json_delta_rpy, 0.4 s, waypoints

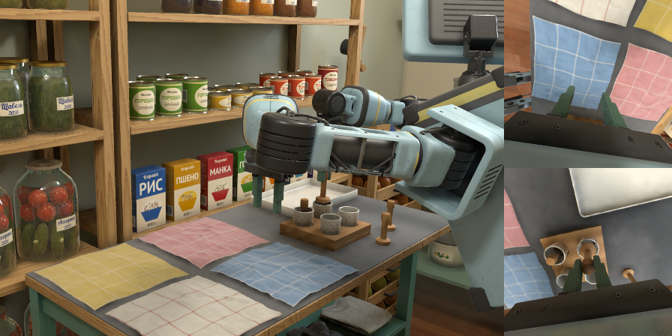R 511 -4 149, 0 1 -100, 2 -100 -1, 21. L 443 324 156, 1 0 -100, 100 1 1, 49. Base. Camera -388 1320 575, 64 -73 -25, -74 -67 3

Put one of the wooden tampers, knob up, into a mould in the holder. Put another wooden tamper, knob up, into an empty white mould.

{"right": {"position": {"x": -1.2, "y": 0.3, "z": -21.9}, "grip": 0.17}, "left": {"position": {"x": 0.3, "y": -0.6, "z": 0.0}, "rotation": {"roll": 0.1, "pitch": 0.1, "yaw": -0.4}}, "base": {"forward": 0.6, "left": 0.0, "turn_left": 0.0}}
